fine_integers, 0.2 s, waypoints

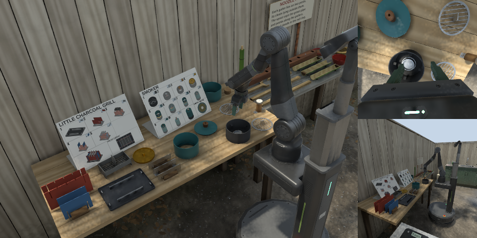R 426 7 148, 11 5 -99, 34 -94 0, 71. Base. Camera -793 1118 1331, 69 -41 -60, -55 -83 -8
42647,695,14837,-30640,-5329,-1889,7075,0,0,0

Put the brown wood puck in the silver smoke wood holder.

55722,-7600,16300,-30620,-6398,-1261,7075,-13,-4,3
